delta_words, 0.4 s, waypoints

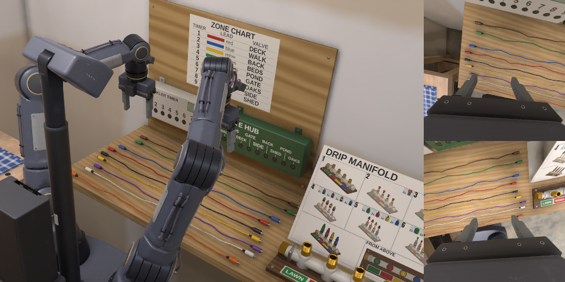R 73 744 1232, 10 99 5, 75 -4 -66, 76. L -184 792 1483, 1 99 10, 89 4 -46, 76. Base. Camera 1026, 4 52 86, 100 -7 0

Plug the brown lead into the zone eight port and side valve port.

R right 128 down 81 away 43 tipaway 8 cw 16 tipright 14 close 38 L left 7 down 62 away 102 tipaway 16 ccw 17 tipright 2 close 38 B500500500
